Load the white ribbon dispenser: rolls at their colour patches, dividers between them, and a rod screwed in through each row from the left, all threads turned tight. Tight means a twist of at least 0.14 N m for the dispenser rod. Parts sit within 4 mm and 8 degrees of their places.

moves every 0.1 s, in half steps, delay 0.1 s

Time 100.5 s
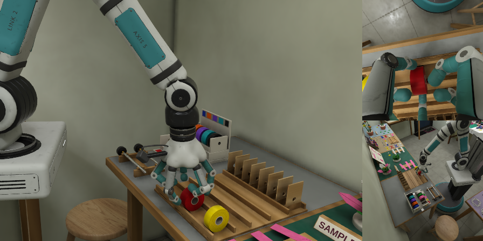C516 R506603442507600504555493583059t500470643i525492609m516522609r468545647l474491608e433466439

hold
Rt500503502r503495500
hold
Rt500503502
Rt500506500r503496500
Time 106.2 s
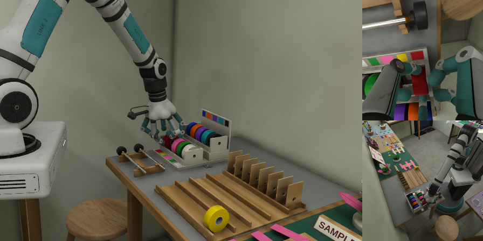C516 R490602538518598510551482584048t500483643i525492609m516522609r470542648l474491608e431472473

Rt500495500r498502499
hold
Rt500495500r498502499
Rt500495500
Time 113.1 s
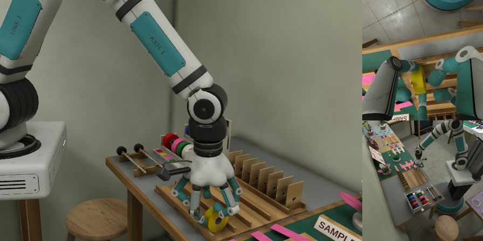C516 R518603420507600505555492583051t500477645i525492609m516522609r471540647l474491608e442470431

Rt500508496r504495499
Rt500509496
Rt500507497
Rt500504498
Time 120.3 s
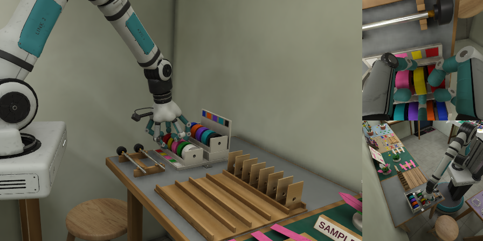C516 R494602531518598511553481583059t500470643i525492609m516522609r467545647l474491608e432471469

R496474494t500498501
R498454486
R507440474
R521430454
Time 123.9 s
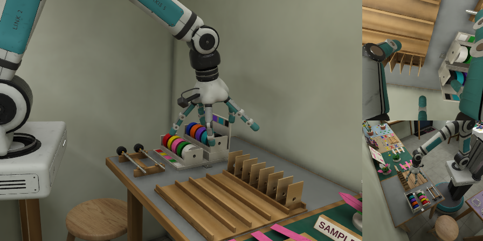C516 R527574484521597514518482597122t500429647i612464629m540555647r460555647l387464629e428465447

R527500473500486496500t500507500m493491500r507491500
R527500473500488498500t500508500m493491500r507491500
R527500473498488498500t500508500m493491500r507490500
R525500473498488496500t500508500m493490500r507490500
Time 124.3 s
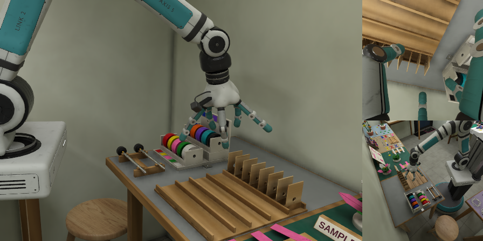C516 R533575479521597516508482598099t500437647i612464629m533545647r468544647l387464629e432466446

R525498475498488496500t500508500m493490500r507490500
R525500475498486496500t500509500m493490500r507490500
R527502473498486496500t500510500m493490500r507490500
R527500473500488496500t500511500m493490500r507490500
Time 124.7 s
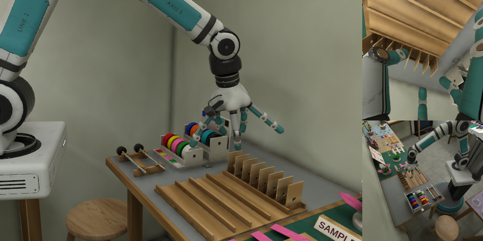C516 R539575474522596516497484599074t500448647i612464629m525534647r476533647l387464629e436467445

R527500473500488498500t500511500m493490500r507490500
R527500475498488498500t500511500m493490500r507490500
R527500473498488496500t500511500m493490500r507490500
R527500473498488496500t500511500m493490500r507490500
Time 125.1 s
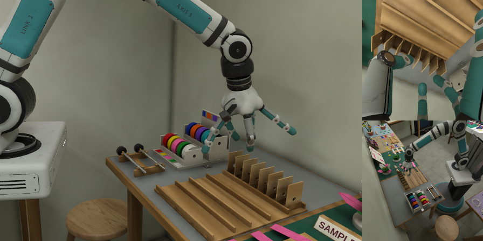C516 R546575468522596518488485598047t500461647i612464629m517523647r484522647l387464629e441469444

R527500473498486496500t500511500m493490499
R527500475498486498500t500512500m496495499r504495499
R527500475500488498500t500512500m497496499r503496499
R527500473500488496500t500512500
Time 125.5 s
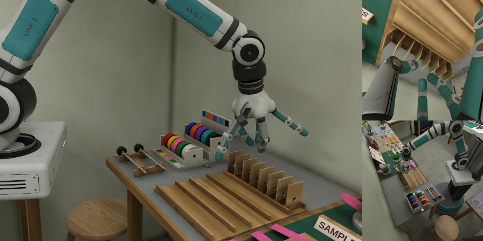C516 R552576463522596519478486596023t500475647i612464629m510513647r490514647l387464629e446472443

R527500473498488496500t500502499m497497499r503497499
R527500475498488496500t500508494i499500502m494492495r506492495l502501502
R525502475498486496500t500503500i501500500m499500500r500500501l500499500
R527500475498486496500t500506499i499500501m498498499r502498499l501500500
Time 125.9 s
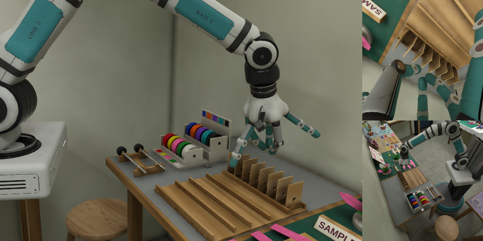C516 R558576458523595520468488594009t500484644i613463629m507509645r493508645l388464630e450474441

R527500473500488498500t500509496i495502504m495495496r505495496l503501502
R527502473500488498500t500498501i500500499m501502501r499502501l499500499
R527504475498488496500t500497503i502499498l498499498
R525506475498488496500t500495504l495498495
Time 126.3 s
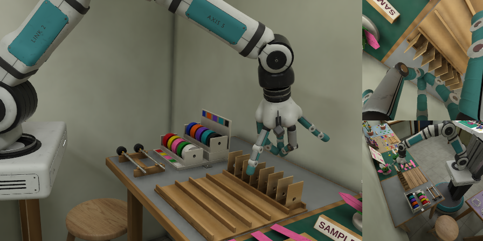C516 R564577452522595522459489590006t500489644i610464631m507508645r493508645l392465633e456478439

R525510477498490496500i501500499r499503501
R522518479500490498500
R520522480500492498500l497499498
R516528482500494498500i501500500
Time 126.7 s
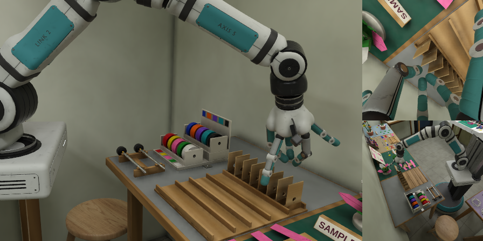C516 R570580448522595523451490587012t500486647i612464629m508511646r491511647l391464632e461482437

R514530488i500500501l496499496
R510526492i500499500l498500498
R504522494i499500501
R500510496
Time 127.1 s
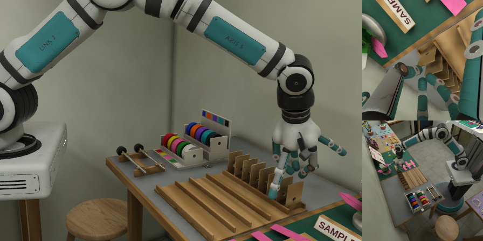C516 R573587446522595523450491586013t500486647i612463630m508511646r491512647l388464629e465486435

Ri502500498
Ri501500499
Ri501500499
Ri502499498
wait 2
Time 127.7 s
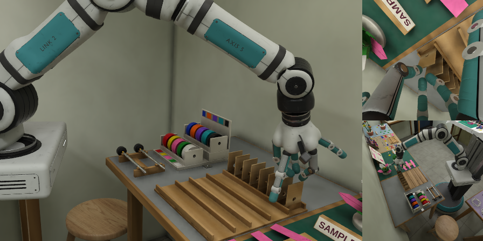C516 R573588445522595523450491586013t500486647i611464631m508511646r491512647l388464629e466487435

R498498500i501500499
hold
hold
R498504500
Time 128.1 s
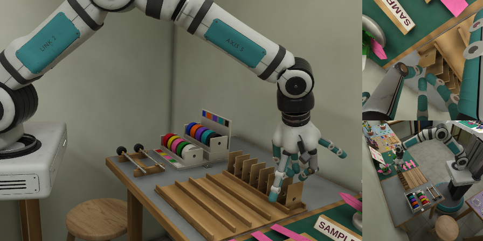C516 R573588445522595523450491586013t500486647i612464630m508511646r491512647l388464629e466487435

R498512500498498500500
R498518500
R498520500
R498518500
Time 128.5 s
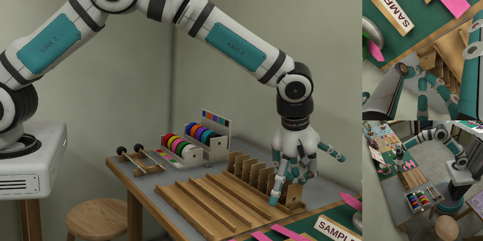C516 R573590445522595523449492586013t500486647i611464631m508511646r491512647l388464629e467488435

R498514500
hold
hold
hold
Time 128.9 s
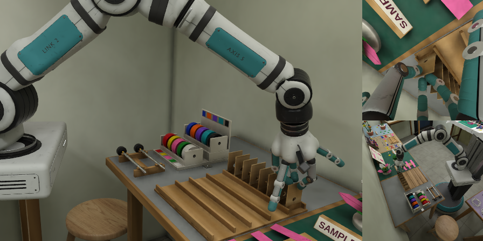C516 R573594446522595523449491586013t500486647i611464631m508511646r491512647l388464629e468489435

R498502500t500503500m498498500r502497500
R498504500t500505500m498497500r503496500
Rr503496500
R498500498t500505500m497496500r504495500
Rt500505500m497496500r504495501
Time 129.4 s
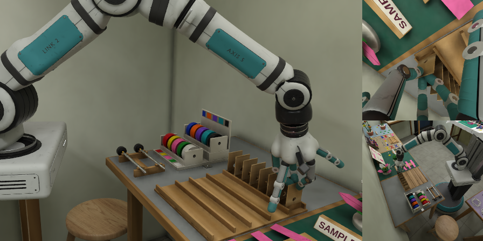C516 R573594446522595523449492586006t500490647i611464631m507509647r493509647l388464629e468489435

Rt500502500m496496500r505494501
Rt500502499m496496500r503497497
R498496500t500505496i500500499m496496496r505494494l501500501
R498488500t500509494i497501502m495494494r506492492l505501504
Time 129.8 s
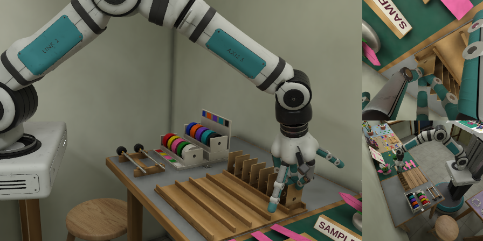C516 R573594446522595523449492586003t500491648i611464631m507507649r494507650l388464629e468489435

R498476500t500510494i494502505m494494493r507492493l506502505
R498458500i494502505l506502505
R496444500i496501503l506502505
R488428504i498501502l506502505
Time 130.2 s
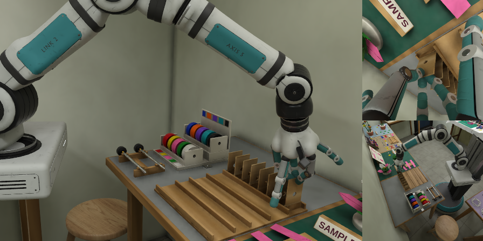C516 R573590446522595523449492586001t500493646i603467638m507507647r494507648l393465634e466487436

R478422513i499500501l506502504
R459440539l506502504
R443468563i499500500l506502504
R434486577l507502504
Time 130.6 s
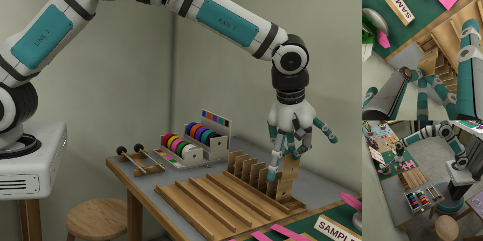C516 R568575450522595523449492586001t500493646i600467640m507507647r494507648l400467639e458480437

R432494580502500500500l507502504
R430498582l507502504
R430500582l506502503
R430498580
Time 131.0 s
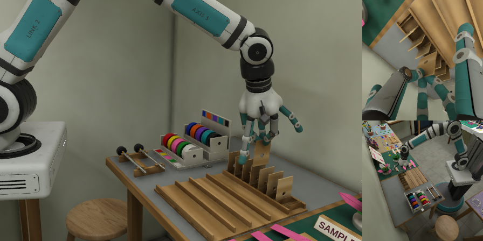C516 R554574467523595523449491586001t500493646i595469643m507507647r494507648l407470643e447472443

R430498580
R430498580
R432498580
R432498580
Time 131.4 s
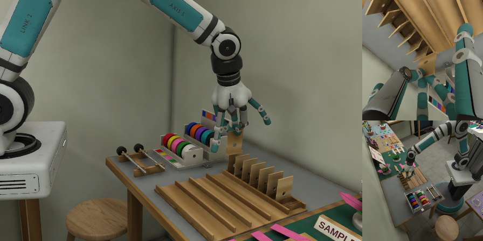C516 R538574485523595523449491586001t500493646i595469643m507507647r494507648l411471645e437468447

R432498580
R430498580
R430498580
R432498580
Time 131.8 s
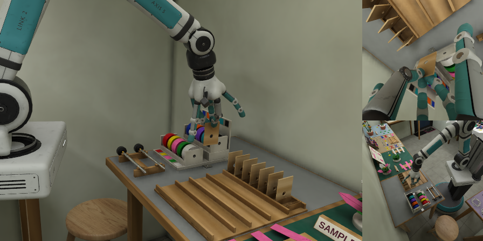C516 R523574503523595523449491586001t500493646i595469643m507507647r494507648l411471645e429465450

R432498580
R430498580
R432498578
R440500571
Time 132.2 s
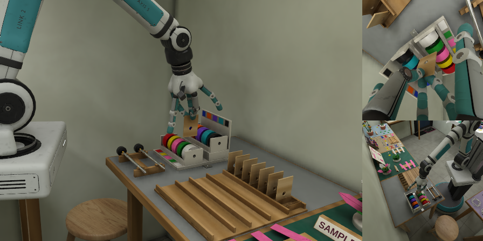C516 R508574520523595523449492586001t500493646i595469643m507507647r494507648l411471645e423464453

R451504559
R467508539
R482510522
R492506508
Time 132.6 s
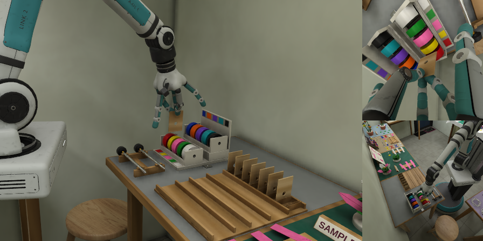C516 R498575533523595523449491586001t500493646i595469643m507507647r494507648l411471645e421464457

hold
hold
hold
hold
hold
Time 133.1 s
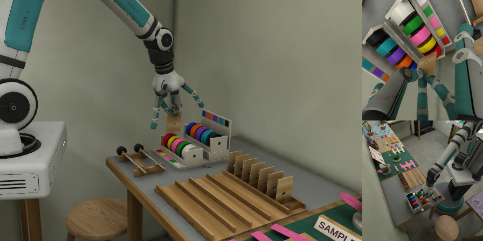C516 R497576535522595523449491586001t500493646i595469643m507507647r494507648l411471645e422465457

R500496496
hold
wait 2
R500514500496498502500
R504528502494494506500
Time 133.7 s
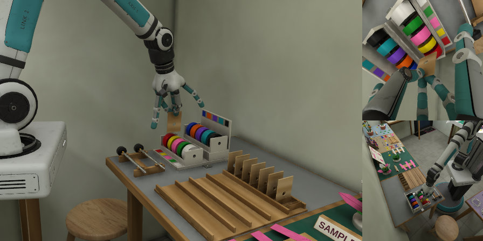C516 R497576534522595523449491586001t500493646i595469643m507507647r494507648l411471645e422465457

R506536504492496512500
R508534504492500514500
R506532502494500512500
R504528500496500508500
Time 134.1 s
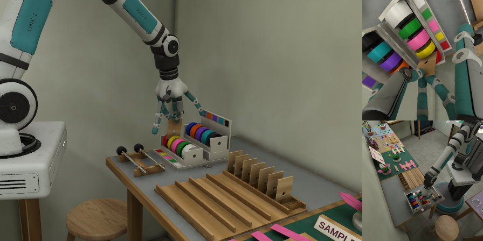C516 R498583535515597518448492585001t500493646i595469643m507507647r494507648l411471645e428468463

R500522498498500504500
R500516500
R500510500
R500504500502500496500
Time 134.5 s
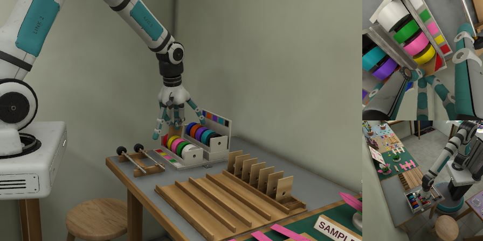C516 R499589536511598516448492585001t500493646i595469643m507507647r494507648l411471645e432470466

R496502496506500488500
R490504494510500482500
R486508492510500482500
R488510492508500486500
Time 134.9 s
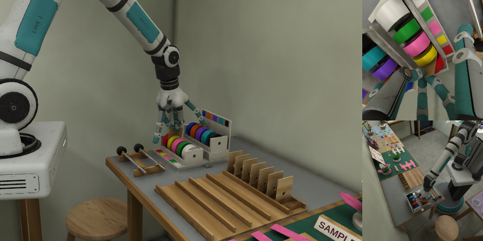C516 R498591536518596520447492585001t500493646i595469643m507507647r494507648l411471645e430469465

R492508494
R496506496
R498502496
hold
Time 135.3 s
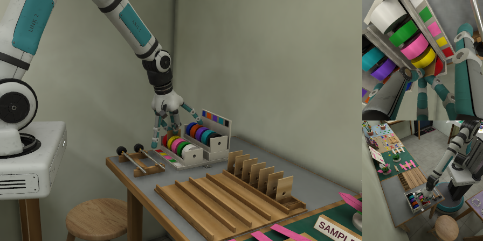C516 R497593535524594523447492584001t500493646i595469643m507507647r494507648l411471645e428468464

hold
hold
R498500498t500504498i502499499m497497498r503496497
Rt500501500i501500500m500499500r500499500
Rt500499500m500501500r500501500
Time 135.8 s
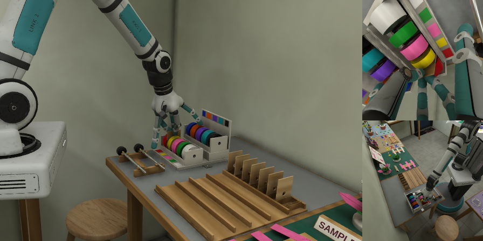C516 R497593535524594523447492584002t500493646i595469643m507507647r494507648l411471645e428468464

Rm501501500r500501500
Rt500499499r500501499
Rt500499499i502499499m501501499r499501499l498499499
R500496498t500495499i505498496m502503499r497504499l494498497
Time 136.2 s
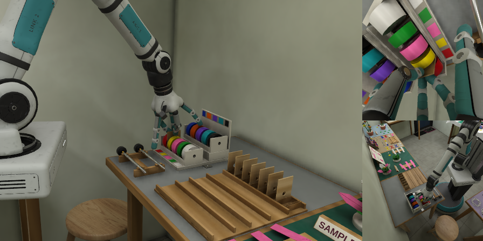C516 R497593535523594523447492584006t500491646i594470644m508509647r493509648l411471645e428468464

R500492498t500495500i510497493m501503499r498503499l487496493
R498486498i513496491m500502500l487496492
R498478498i513496490l487496491
R498470498l488496491
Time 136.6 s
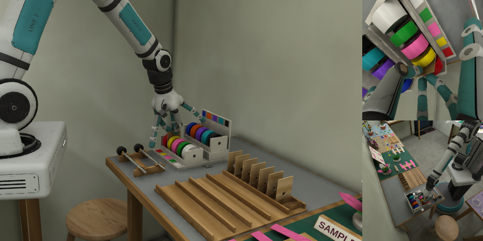C516 R497591535523594523447492584013t500486646i605466637m509511646r491512647l399467639e427468463

R500462496l491497493
R512462480i504499497l494498495
R529468459
R547482437i504499496l497499497
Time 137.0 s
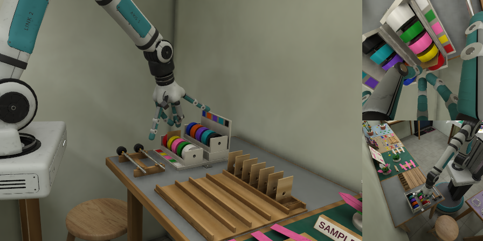C516 R499584532524594523447492584013t500486646i609465633m509511646r491512647l390464632e425466460

R560494423i503499497
R566498417
R568498416500502500500
R568498416
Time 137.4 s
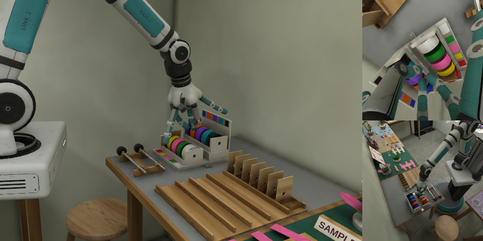C516 R511583518523594524447492584013t500486646i612464630m509511646r491512647l389464631e427466455

R568498416
R566498417
R568498418500502500500
R568498416
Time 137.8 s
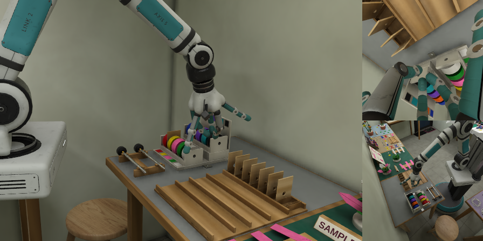C516 R528583499523594524448492585013t500486646i612464629m508511646r491512647l388464630e434467452

R568496416
R566498417
R566498417498502500500
R566498415
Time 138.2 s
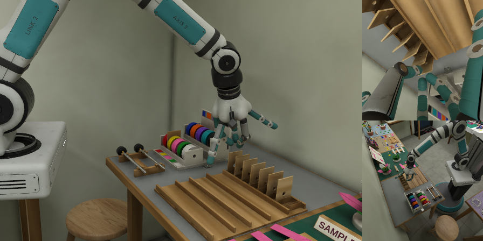C516 R543583481523595524448491585013t500486646i612464629m508511646r491512647l388464630e442470448

R568498416
R568504418500502500500
R566510421
R560516431
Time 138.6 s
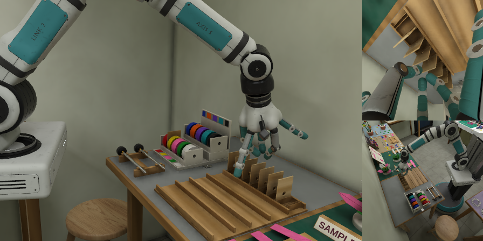C516 R558583464522595523449491586013t500486646i613464629m508511646r491512647l388464630e453476443

R549520443
R535516461
R519510476
R506502488
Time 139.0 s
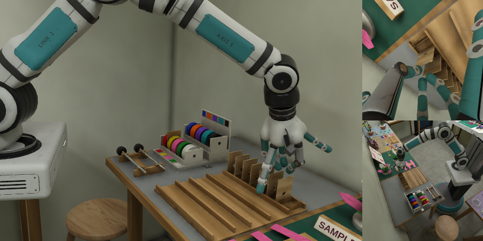C516 R568587454522595523449491586013t500486646i612464629m508511646r491512647l388464630e462483439

R502498496
hold
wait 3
R496498500
R496498502
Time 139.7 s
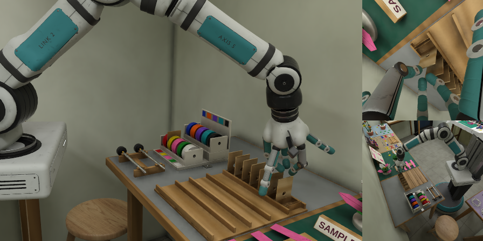C516 R569588452522595523449491586013t500486646i613464629m508511646r491512647l388464630e463484438

hold
hold
hold
R498504498
R498510498
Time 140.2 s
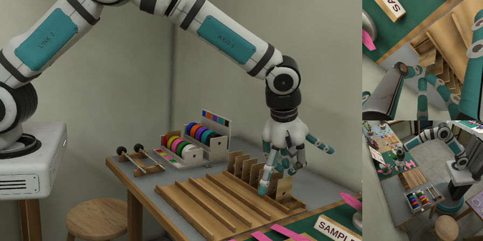C516 R569588453522595523449491586013t500486646i613464629m508511646r491512647l388464630e463484438

R498518498
R498522498500498500500
R498520498
R500512498
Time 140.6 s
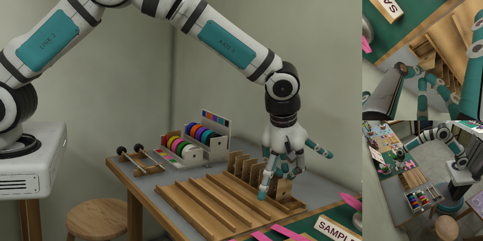C516 R569592453522595523449491586013t500486646i613464629m508511646r491512647l388464630e464485438

R498504500
R498500500
hold
hold
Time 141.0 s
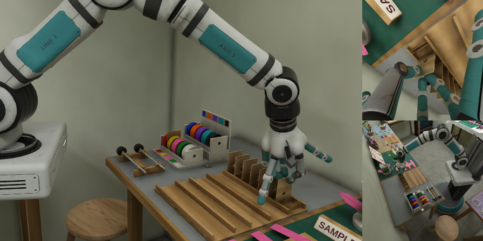C516 R569594453522595523449491585013t500486646i613464629m508511646r491512647l388464630e465486438

R498500498t500503501m498497500r503497500l499500499
R498504498t500504501m497496500r504496500
Rt500505500r504495500
Rt500506500m497496500r504495500
Rt500506500m496495501r505494502
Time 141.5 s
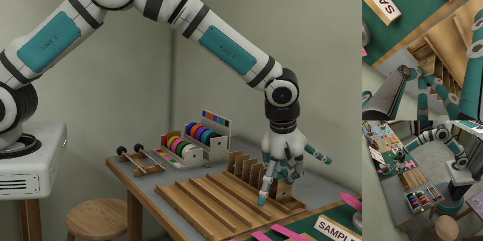C516 R569594453522595523449491585006t500489647i613464629m507509647r493509648l389464631e465486438

Rt500501500m495495502r505494501
Rt500503498m496496498r504496496
R498498500t500506495i497501503m495495493r506493492l500500499
R498488500t500510493i494502505m493493490r507492490l503501503
